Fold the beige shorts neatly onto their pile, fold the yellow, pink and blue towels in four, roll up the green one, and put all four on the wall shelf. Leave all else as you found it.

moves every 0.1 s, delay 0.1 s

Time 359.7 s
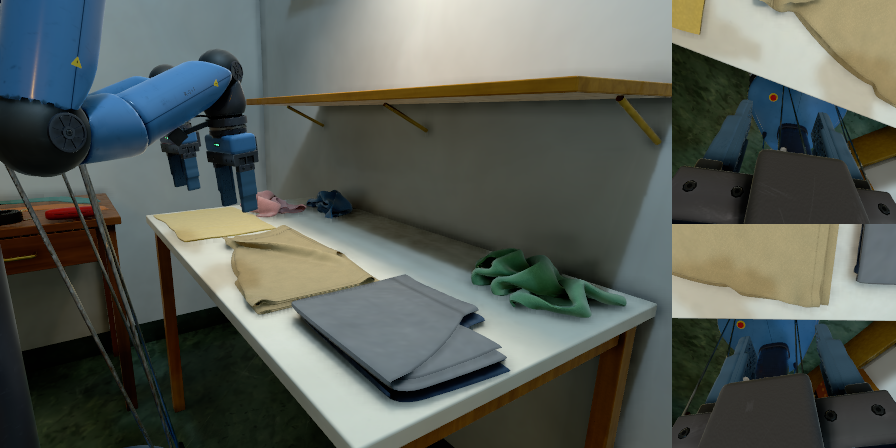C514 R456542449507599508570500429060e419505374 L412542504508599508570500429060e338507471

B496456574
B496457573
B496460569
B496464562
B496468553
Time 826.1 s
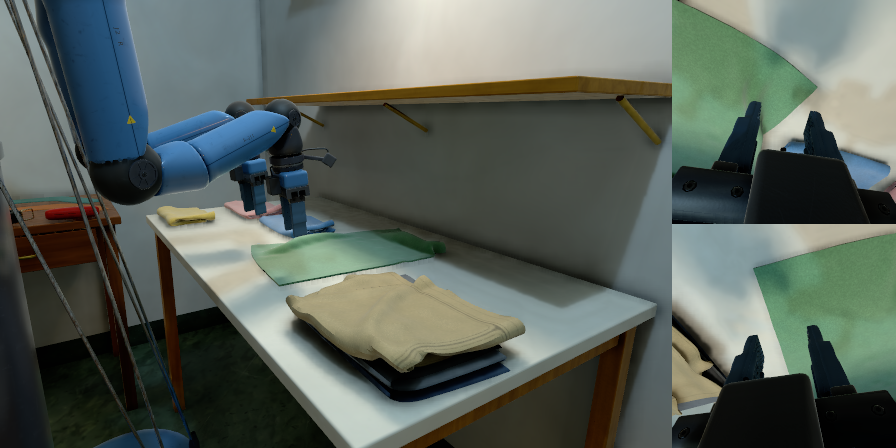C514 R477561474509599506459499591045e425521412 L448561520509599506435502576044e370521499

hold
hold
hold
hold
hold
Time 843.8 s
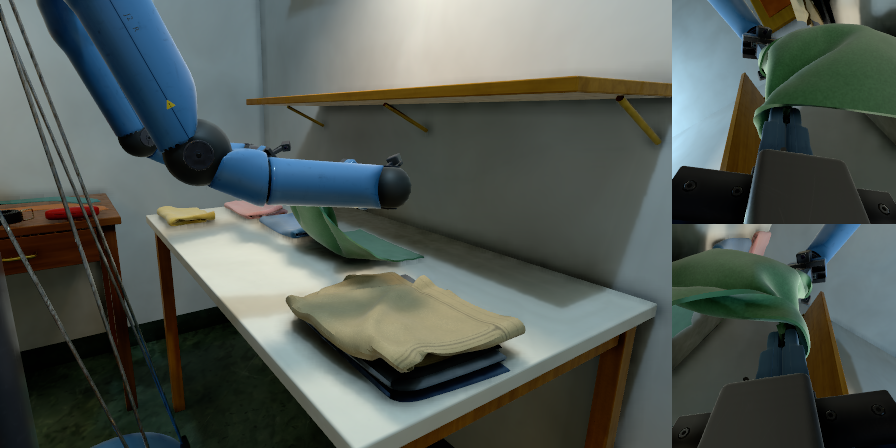C514 R497537491455511589442421480004e449514414 L471537532562510422543579544004e382514520

R500502500493502515500 L500501500489498513500
R500501500493502516500 L500501499489499513500
R500501500492502516500 L500502499489499514500
R500501500492502515500 L500502500489498514500
R500502500492502515500 L500501500489498513500
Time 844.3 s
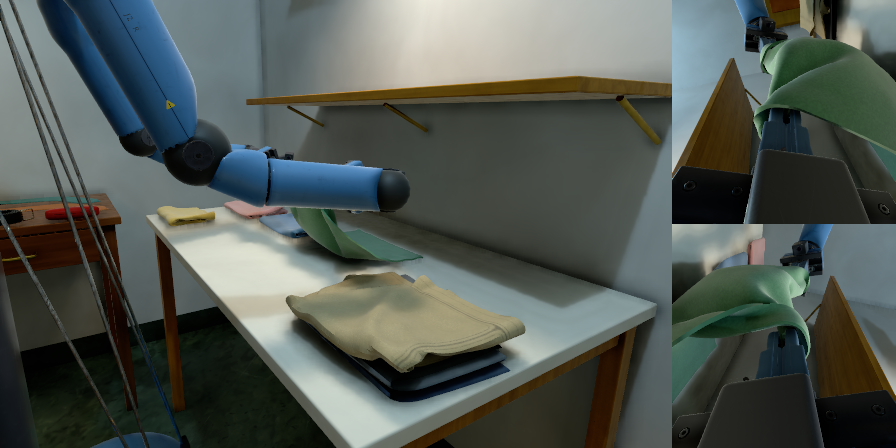C514 R497538491456510589467406494004e449514414 L471538532561510422519594528004e382513521

R499502500493501515500 L499501500490498512500
R499501500495501509500 L499501500494499508500
R500500500498500503500
hold
hold
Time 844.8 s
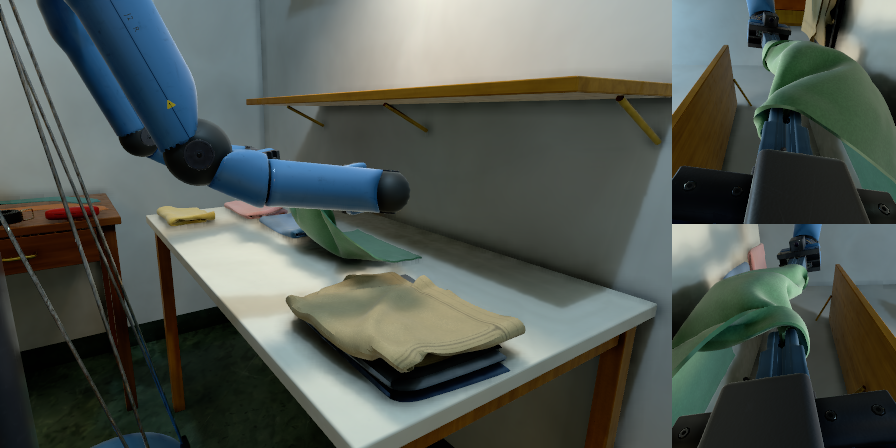C514 R497539491455510589483401503004e449514414 L471539532562510422505598517004e382514521

hold
R498502499498500499500 L499502499501500502500
R496505498495500498500 L497504499503500504500
R495506497494500498500 L495506498504500505500
R495507497494500497500 L494508498505501505500
R494509497493499496500 L494510498506501506500
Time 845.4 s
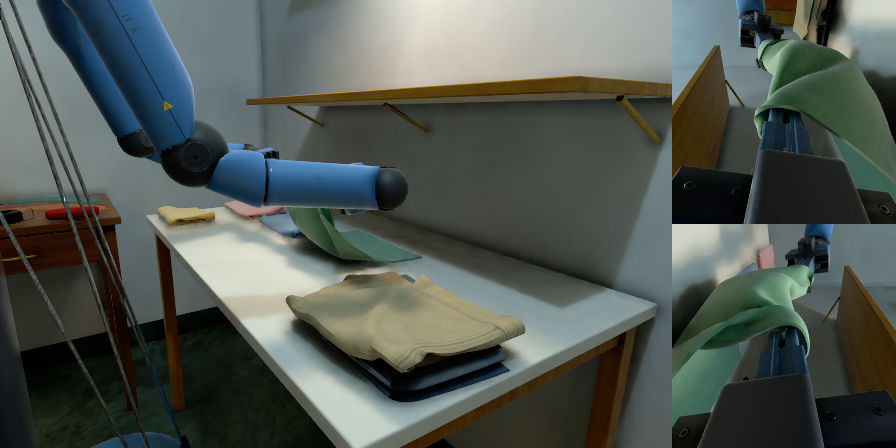C514 R496541491456516588480402508004e448514414 L470540531561516422501598521004e381514519

R493510497492499496500 L494510498506501507500
R492511496491499496500 L493511497507501507500
R492512495491499496500 L492511497508500507500
R491512495490499495500 L491513496508500508500
R490514495490499495500 L490514496508501508500
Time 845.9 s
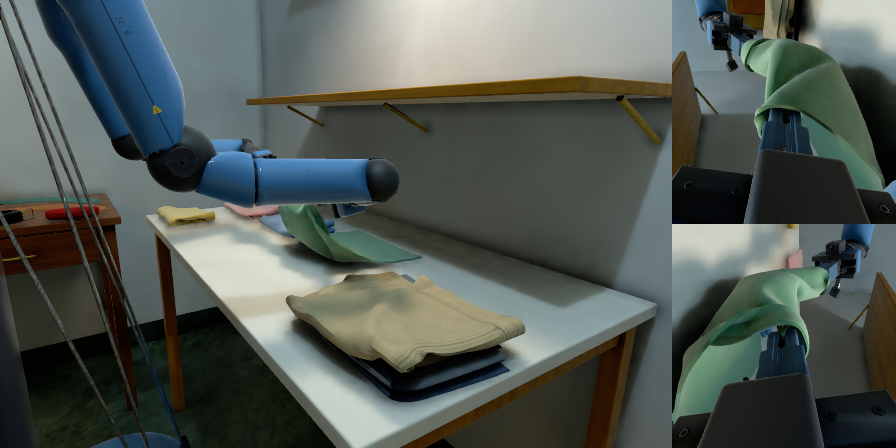C514 R492546489456532584473406522004e443516413 L466546530557533425490594533004e379516517

R489515494491499495500 L490514496508501507500
R489515494491499495500 L489516496508501507500
R487517493491499494500 L488517495508501506500
R486518492491499494500 L487518494508501506500
R485519492491499495500 L487518494508501506500
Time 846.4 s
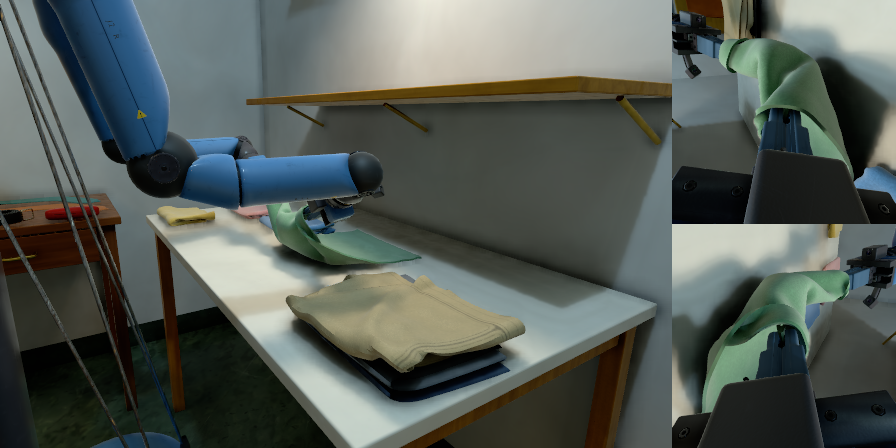C514 R486555486459550576464415537004e436518411 L461555528551550430479586547004e375517512

R485519492491498495500 L487519494509502506500
R486519492491498494500 L487519494509502506500
R488519492492499494500 L488519494508501506500
R489518493493499495500 L489518495507501505500
R489517494494498496500 L490517495506501504500
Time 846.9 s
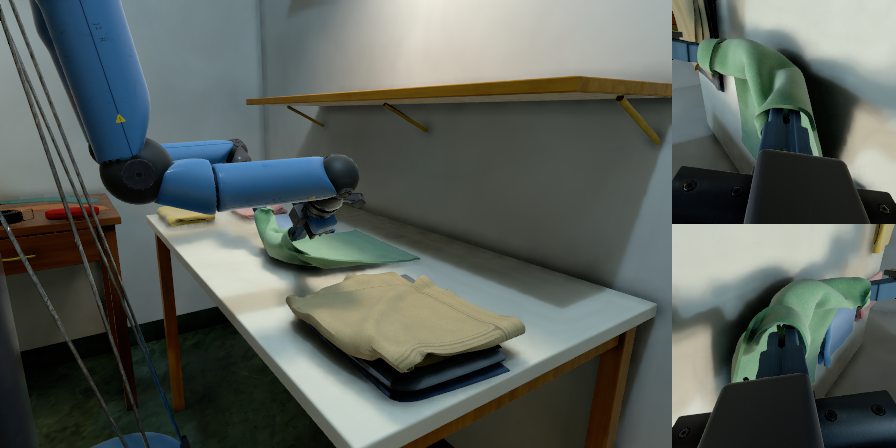C514 R478566481463566565454426549004e428520409 L454565525543566438471575560004e371519506

R490516494494498497500 L491516496505500504500
R491516495495499497500 L492516496505500504500
R493514496496499497500 L493515496504501503500
R493514496496499498500 L494514497504501503500
R494513496496499498500 L494513497504501503500
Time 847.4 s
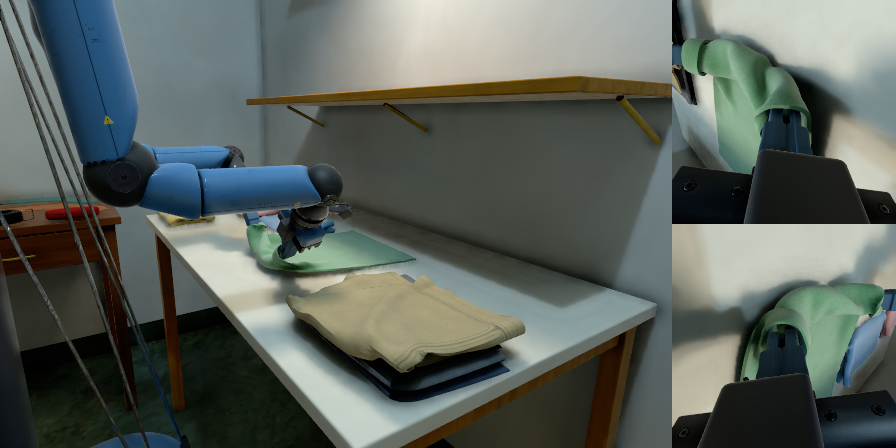C514 R473574479465574558449433554004e424520407 L449574522537574444468567567004e368520503

R494512496496499497500 L495512497503500503500
R495510497496500497500 L495510498503500502500
R496509498497500498500 L496509498503501502500
R498505498 L498505499
hold
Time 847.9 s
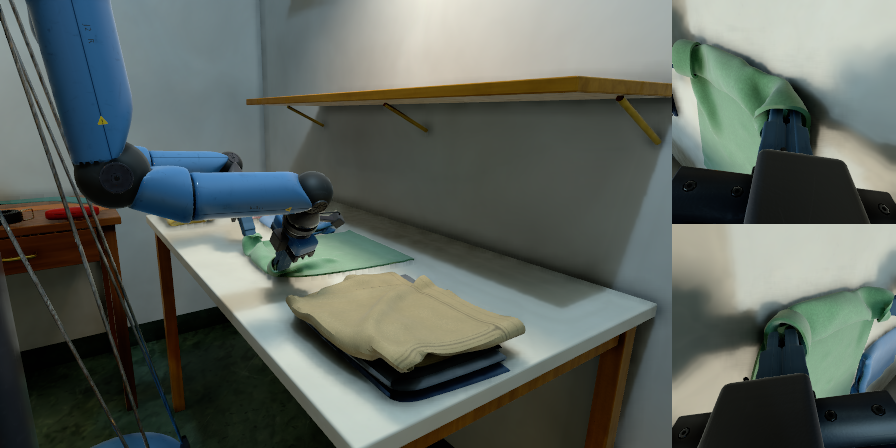C514 R470581477467579552446439558004e421521406 L446581521533578447466562571004e367520501

hold
hold
R501501499500500500510 L499501501500500500510
R501502499500500500509 L499501502500500500508
R501502499 L499501502
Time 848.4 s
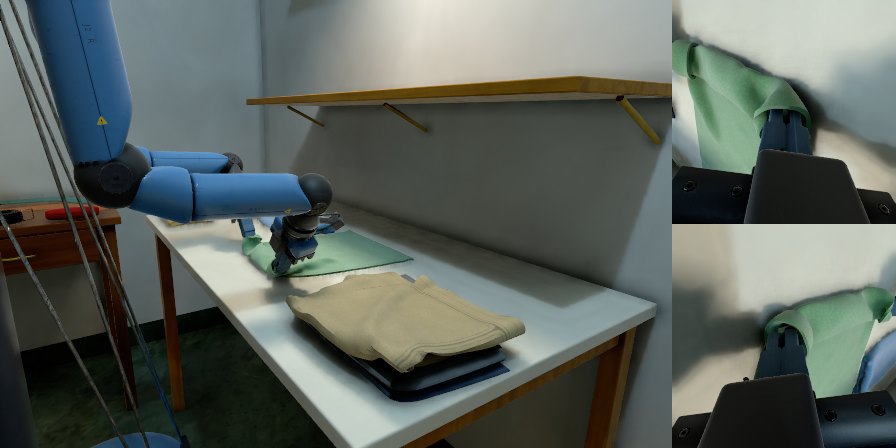C514 R470581476467579552446439558008e421521406 L446582521533579447466562571005e367520501

R501501499 L499501501500500500504
hold
R500500500500500500503
R500500499
R501499499 L499499501
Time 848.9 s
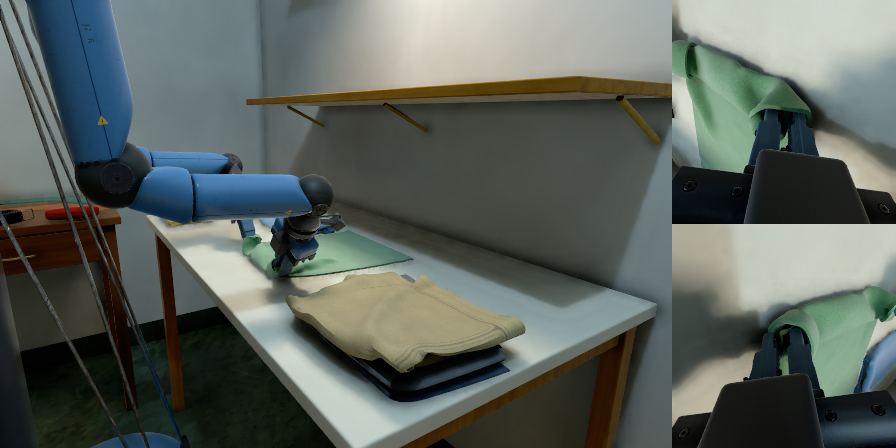C514 R471582476467579552445439558013e422521406 L446582522533578447466562571016e367520502

R502497497 L498497503
R503495495 L497496505
R504494494 L496494506
R504493494 L496492506
R504492494 L496492506
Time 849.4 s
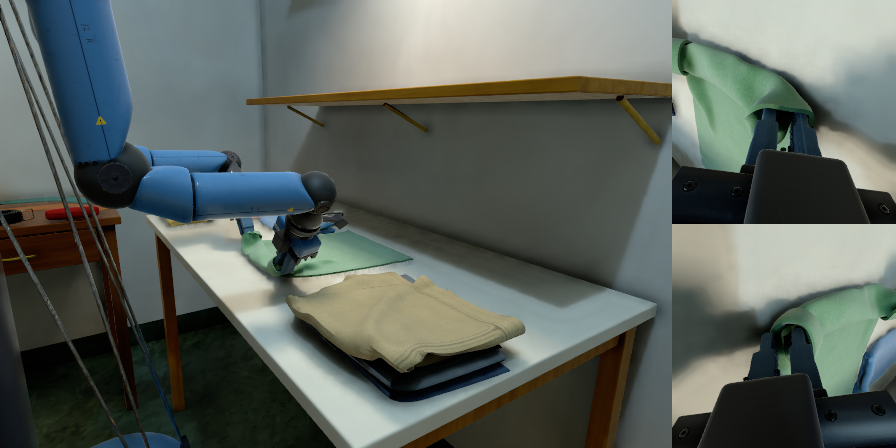C514 R472580474467579552446439558016e421521406 L444580524533578447466562571016e367520502

R503491495 L496492505
R503490495 L497490505
R502489496 L497488504
R502487496 L497486504
R502485496500500500503 L497485504
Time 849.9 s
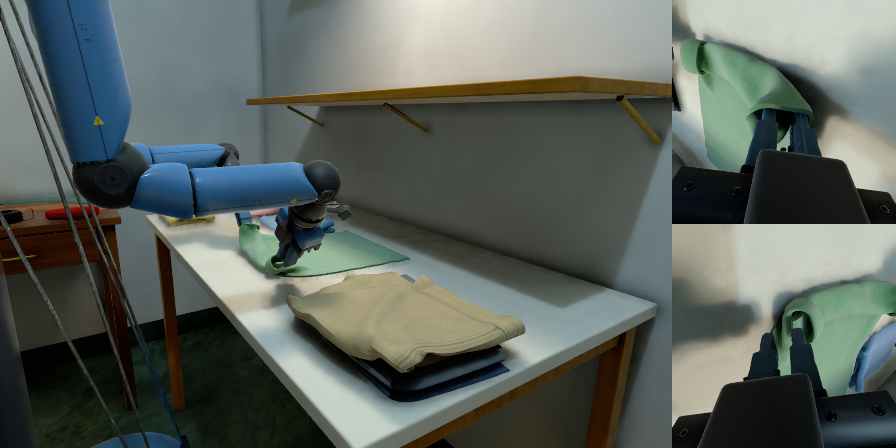C514 R474574471467579552445439558016e421521406 L443574527533579448466562571016e366520502

R502484496 L498484503
R501484497 L498484503
R500490498 L499490502
hold
R500500500
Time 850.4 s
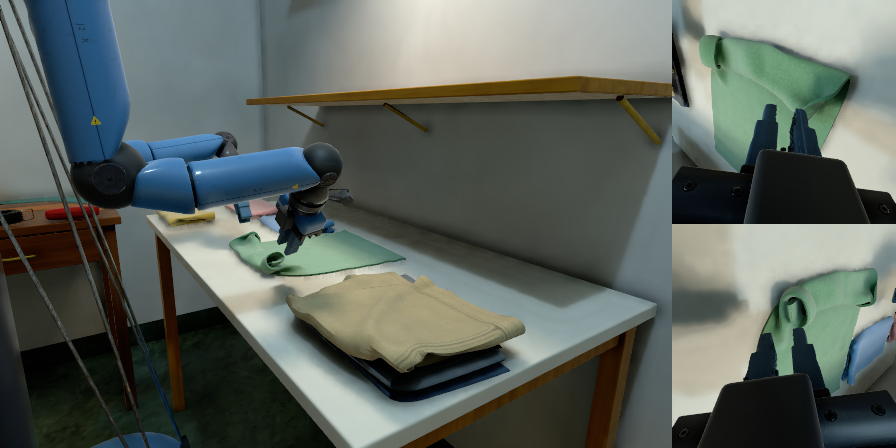C514 R474567470468579552445439558019e421521405 L442567528533579448465562571016e366520502

hold
hold
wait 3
B498501500
B490506500
B480514500
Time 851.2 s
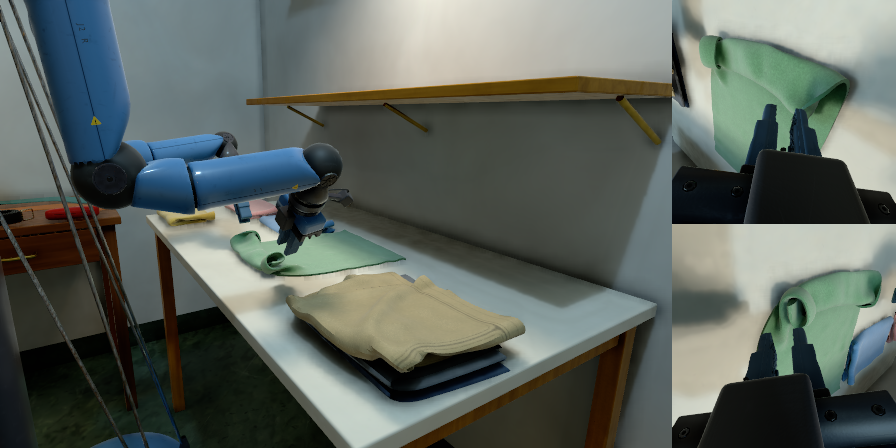C514 R474568470467579552446439558019e421521405 L442568528533579447466562571016e366520502

B471520500
B467522500
L495498500 B469521500
B477516500
B488508500
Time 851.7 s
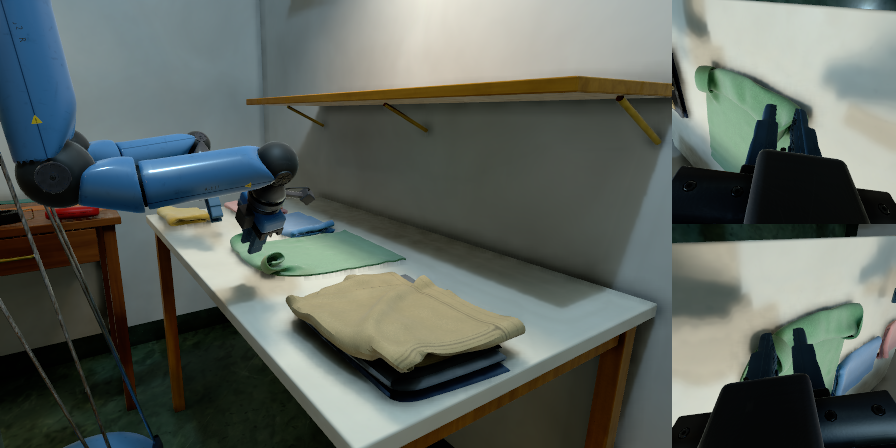C514 R454567470468579552445439558019e403521406 L421567529533578447466562571016e348520503

hold
hold
hold
hold
hold
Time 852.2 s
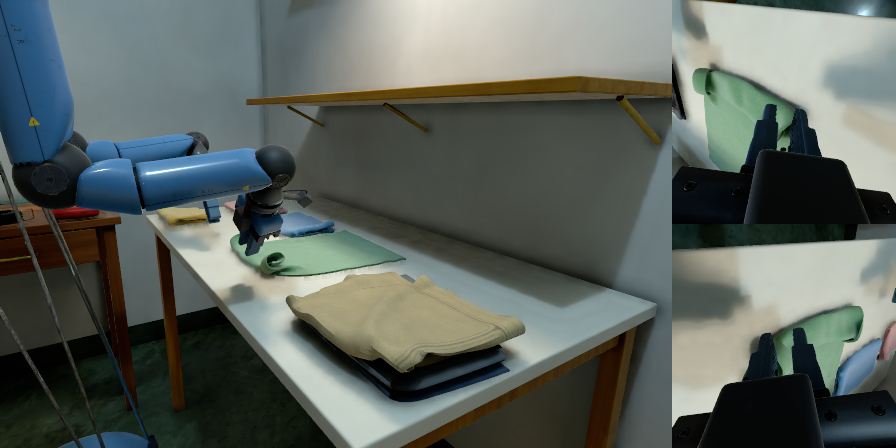C514 R454568470467579552446439558019e400521406 L421568529532579447465562571016e345520503

hold
hold
hold
hold
R501499500502493496500 L500499500503507496504
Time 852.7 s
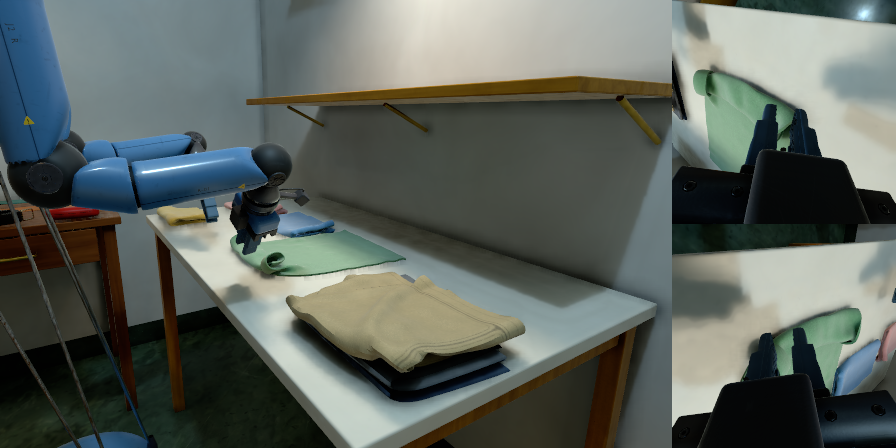C514 R453568470467579552446439558019e399521406 L420568529533579447466562571016e344520503

R500497501504487492504 L499497500506514492507
R500496501505484489500 L499496500508517490500
R501497501506482488507 L499497500508518490510
R502497501506481488500 L500498499509520489500
R503497501506480488510 L501497499510522488503
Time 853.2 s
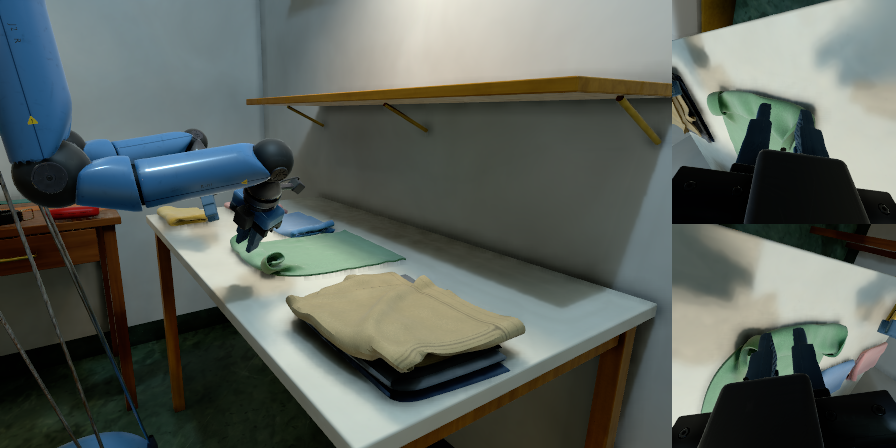C514 R454566471467580550423447535021e400521407 L420566529531580448497555583026e345520503

R502497501507478487500 L500497499510523488500
R501497501507477486504 L500497499510523487504
R501496501507476484500 L501497499511525486500
R501496501508475484504 L501497498512526486504
R501498500508473484500 L501497498512527485500
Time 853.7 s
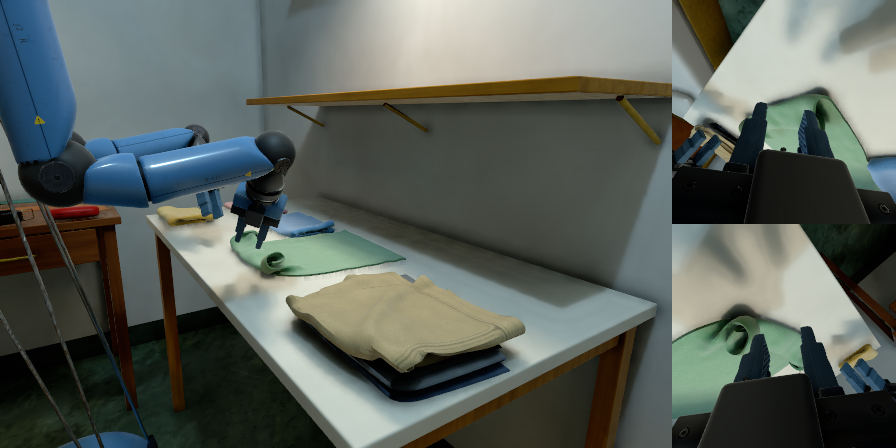C514 R455565471468582547406466496033e402521408 L420565528529582451542535584033e345520503

R501498500509472483505 L501498498512529484504
R500498501509472483500 L502498498513530484500
R500499501507471482506 L502498498513531485507
R499499501506468482500 L501499497514532487500
R497499501504466482507 L500499497514533489506
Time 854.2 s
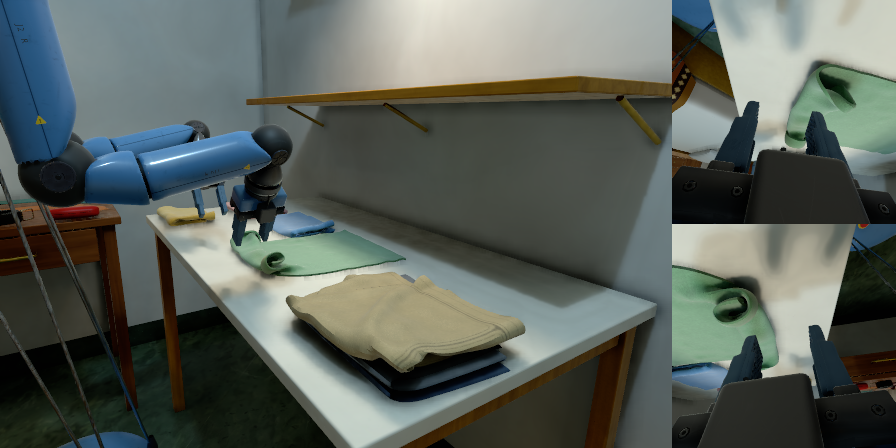C514 R455564472472586543421504439048e402521408 L421564527527586456589496546048e345520502

R497499501504466482500 L500500496515534489500
R497500501504465482506 L501500496515535489507
R496500502503465482500 L501500494515536489500
R496500503503465482507 L502499494515536489507
R496500503504464481500 L502500494516535489500
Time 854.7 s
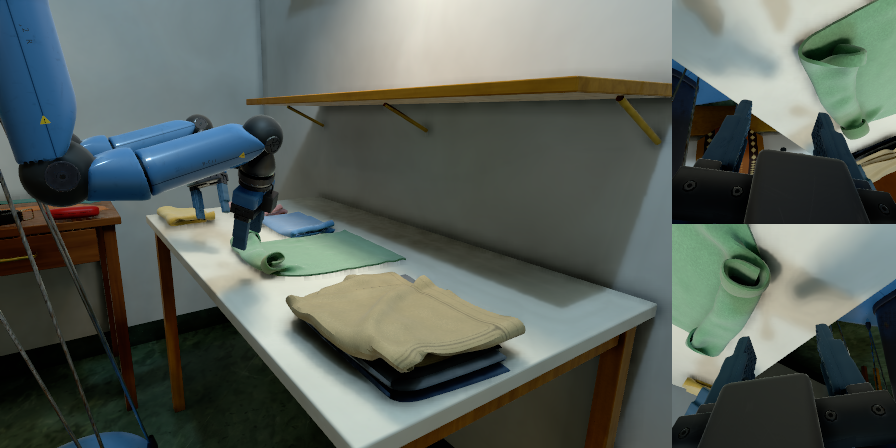C514 R453564473478592532480528406067e401521408 L422564524520592467593472477067e345520500

R497500504504464481506 L502500494516535489506
R498500504502463478500 L503500495519537490500
R499501504500463475506 L504501496523538489505
R499502505499462473500 L505502496525538489500
R500502506499462472505 L506502496526538489506
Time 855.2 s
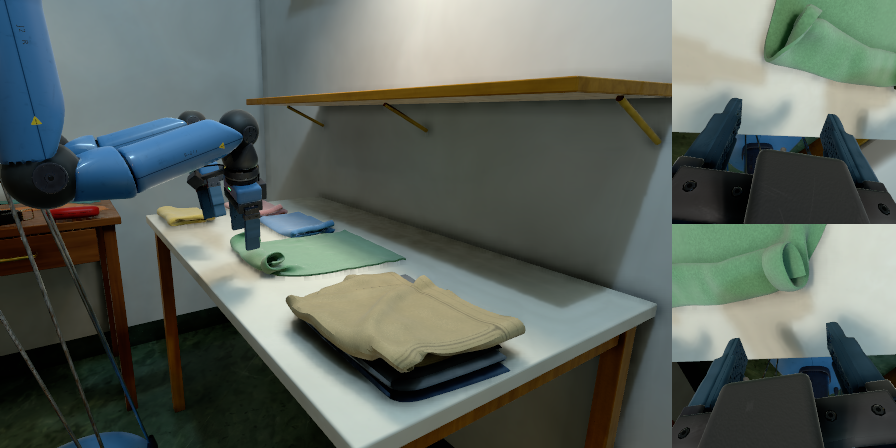C514 R452564475499597525556522420080e397521406 L424564522523597488548478415079e340521496

R500503507499463471500 L506503495527537489500
R499503507499464472505 L506503495526536490504
R499503508499464473500 L507503495525535490500
R500503508499466473500 L508503494524534490500
R499503508497472475500 L508504495524528492500
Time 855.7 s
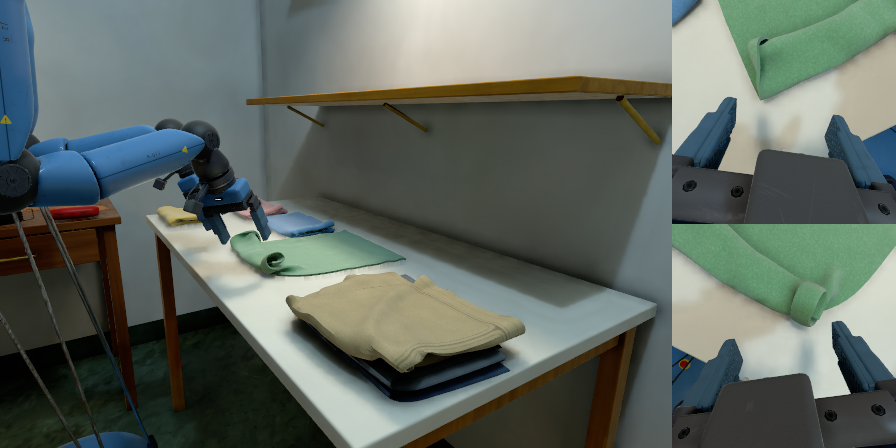C514 R452566479530590533595477477090e389520396 L427566519542590513481523404089e327520492

R499504508496479477500 L508504496523522493503
R501504508496483478500 L508504497522519494500
R501505508496484479503 L508504497521517494500
R501505508497485480500 L509505498520516495500
R501505508497485481500 L509505498519515495500
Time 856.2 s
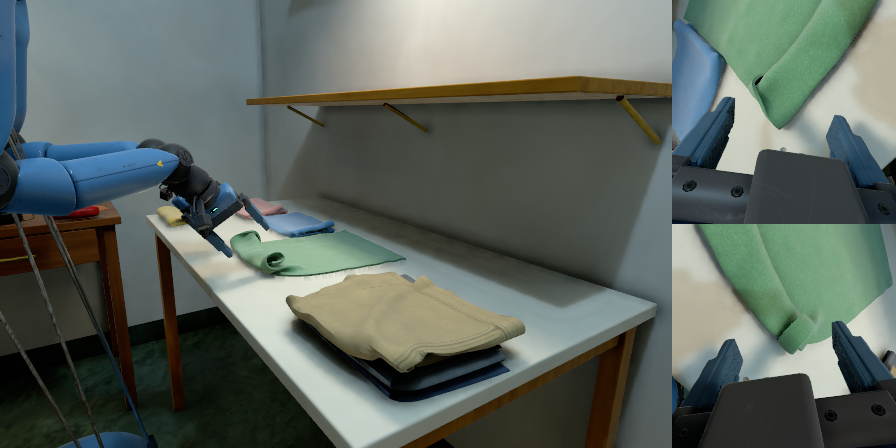C514 R452568483551575542578439515090e386519388 L432568517561575528453562437092e318519492

R501505509497486482500 L509505498517514495500
R501505508497488483504 L508505498516513496500
R501504507497489485500 L508504498515512496500
R500504507497490487500 L507504498513511496500
R500503504499494492500 L504503499507507498500
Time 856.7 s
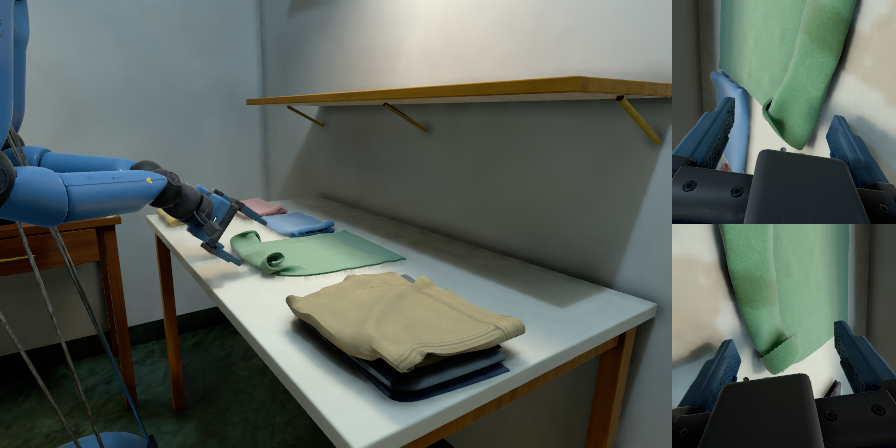C514 R453571488562560551549420535094e387519386 L437571516574560532447580473092e316519494

hold
R500499500500500500500 L500499500500500500500
hold
hold
R504504502 L503505502
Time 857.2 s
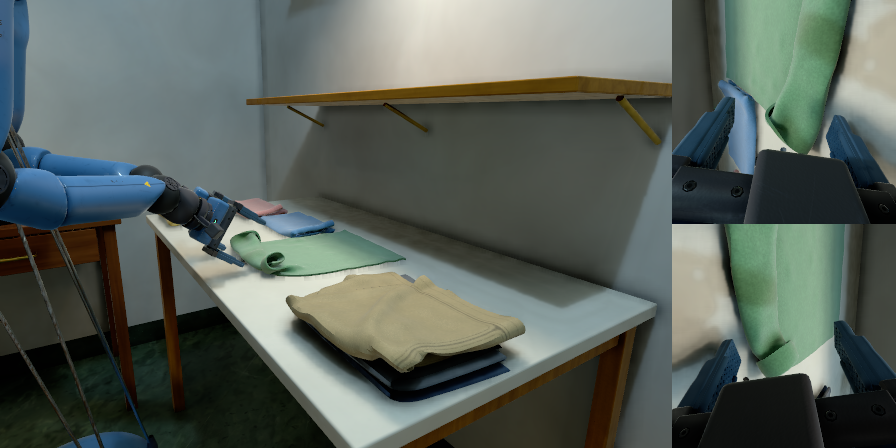C514 R453571489563557553544418537094e387519386 L438571516576557531447582478092e315518494

R508508505 L507509504
R509509506 L509508505
R509507506 L508507505
R508505505 L508505505
R508502505 L508502505
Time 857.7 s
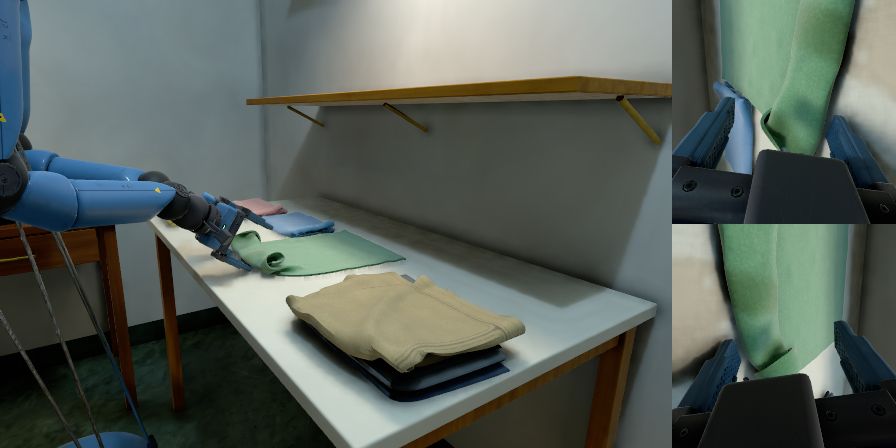C514 R457575491563557553544418537094e388520390 L441575518576558531447582478092e320519493

R507500505 L507501505500499500500
R507500505 L508499504
R508500505 L508499505
R508500504 L507500505
R506500503 L506500504
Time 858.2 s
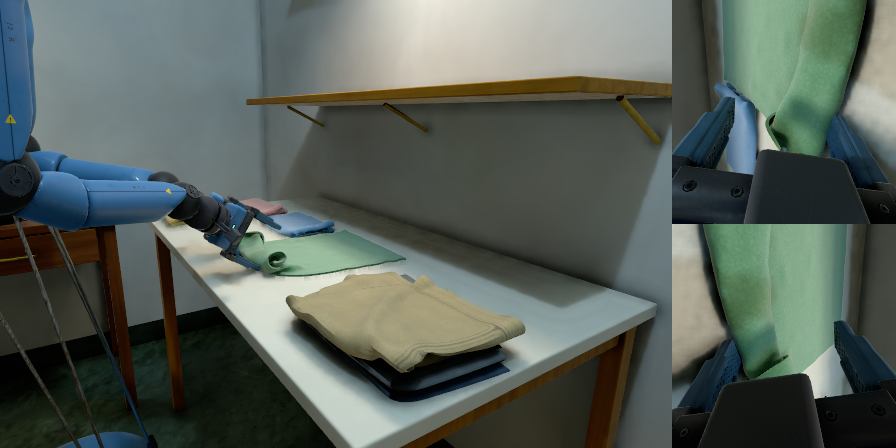C514 R461575494563557553544418537094e389520394 L445575521575558532447582478092e324520493

R505499503 L505499503
R504497503499500501500 L504497502500500501500
R503495503 L503495502
R503493503499500501500 L504493502499500501500
R504492502 L504492502499500502500
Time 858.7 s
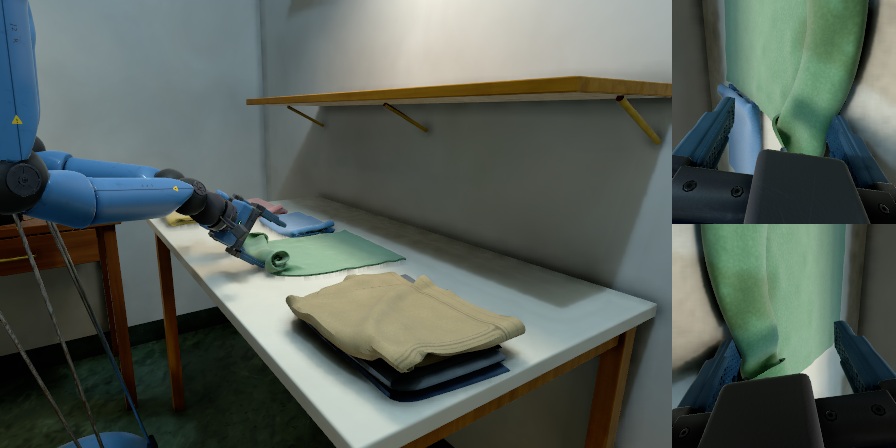C514 R463574496562559552545419538094e390521396 L448574522575558531446581478092e327520493

R504492502499500501500 L504492502
R504493503499500502500 L504493503500500501500
R505493504499500502500 L505493503499500502500
R506494504499500501500 L506494504
R507494504499500501500 L507494505499500502500
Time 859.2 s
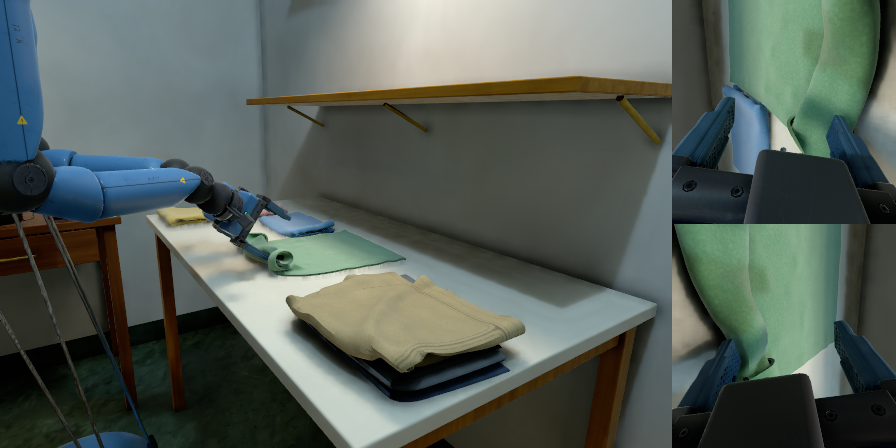C514 R466570497560561551547421540094e391521398 L451570523573561530443579476092e329521494

R507494505499500502500 L507494505499500502500
R508493505498500502500 L508493505499500502500
R508493505 L508494504
R505496503 L505496503500500501500
hold
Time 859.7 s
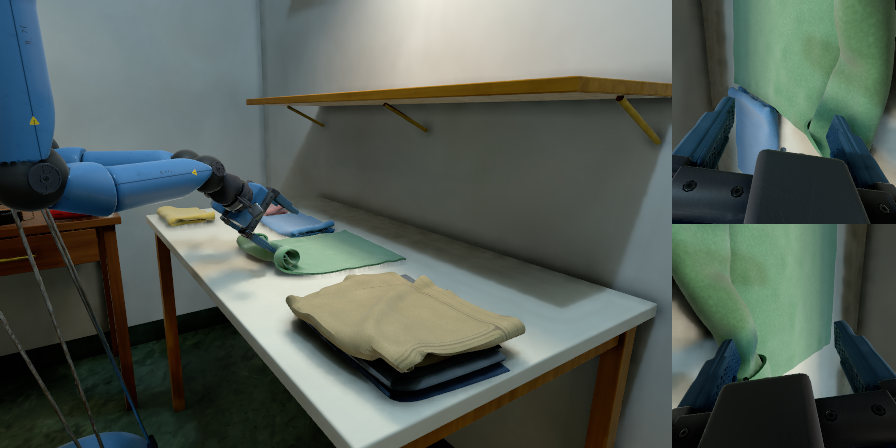C514 R470567500559564550549423541094e394521403 L455567526571564530441577475092e334521494

L500499500
hold
R500500500
R503500502499500501500 L504500502
R506500504 L507500504499500501500
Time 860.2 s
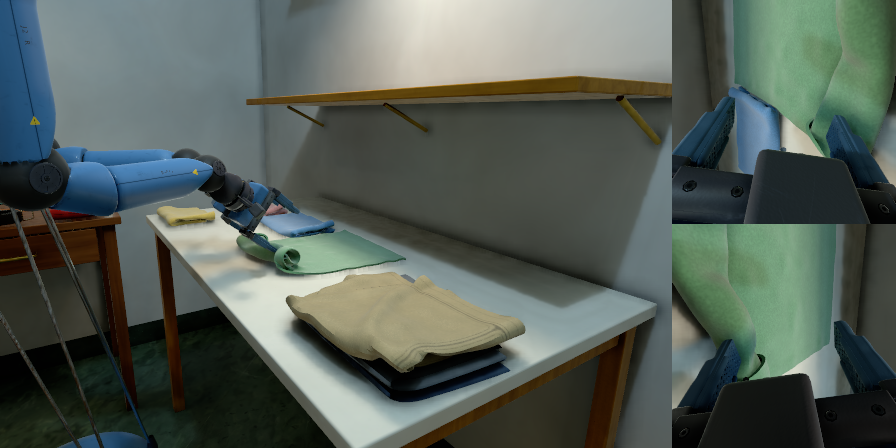C514 R470567500558564550549423542094e394521403 L455567526571564530441577476092e335521494

R508501505499500501500 L509500505
R508501505 L509500505500500501500
R508499505499500501500 L509500505500500501500
R507500504 L509499505499500501500
R508500504499500501500 L508500505
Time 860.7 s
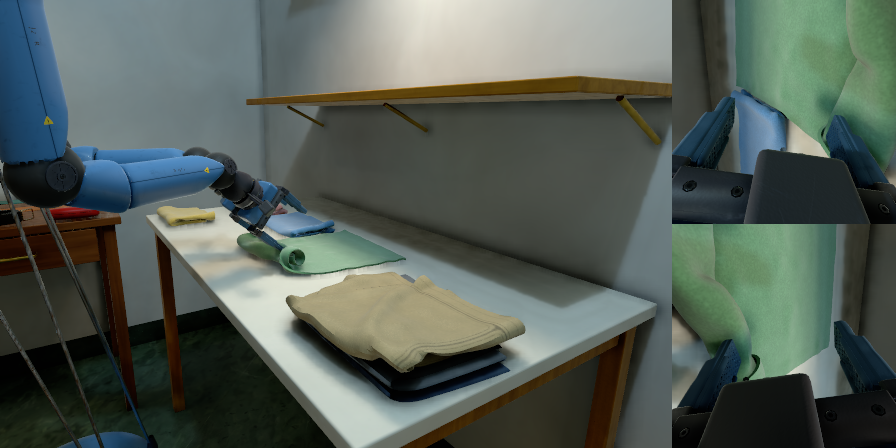C514 R475567503557566548550425543094e397521407 L460567529570566529439575475092e340521495

R509500505 L509500505500500501500
R509501505500500501500 L509501505
R509501505499500501500 L509500505499500501500
R509501505499500501500 L509501505499500501500
R509501505 L509502505500500501500
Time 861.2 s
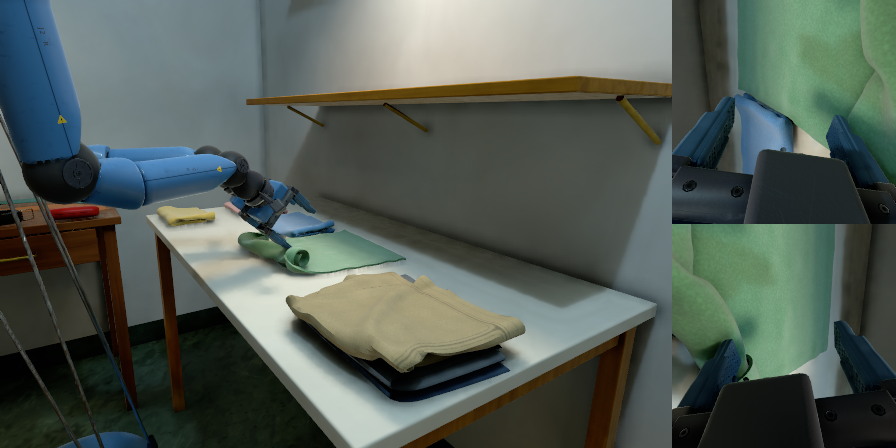C514 R479568505556568547552427544094e400520412 L465567532568567528438574474092e346520497

R509501506499500501500 L510502505500500501500
R509503505 L509502505499500502500
R509503506 L509502505
R509503505499500501500 L509503505
R506501503
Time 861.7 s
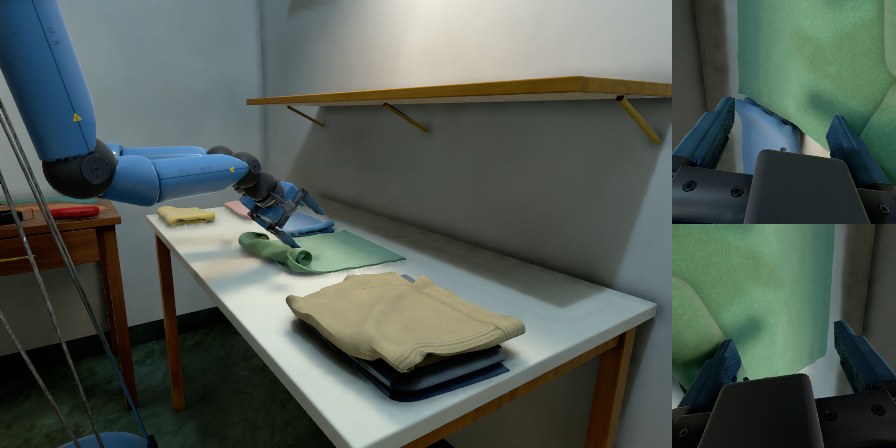C514 R484569508555569547553428545094e404519417 L470569534567569527436572473092e353519499

L501500501
hold
hold
hold
hold
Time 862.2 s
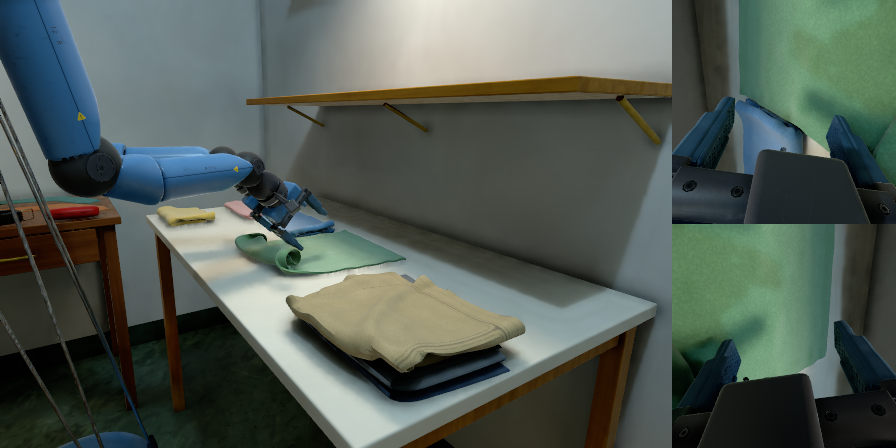C514 R485569509555570546553428545094e405519418 L471569535567569528436572473092e355519499

hold
hold
hold
hold
hold
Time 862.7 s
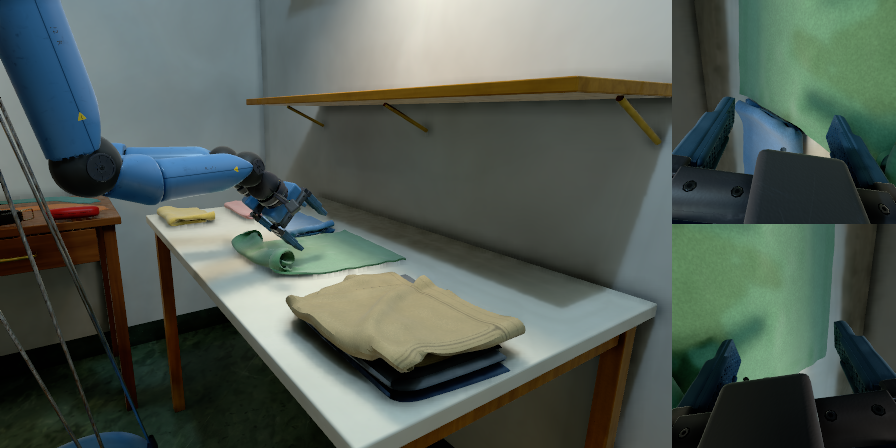C514 R486569509555570546553428545094e405519418 L471569535567569527436572473092e355519499

hold
hold
hold
hold
hold
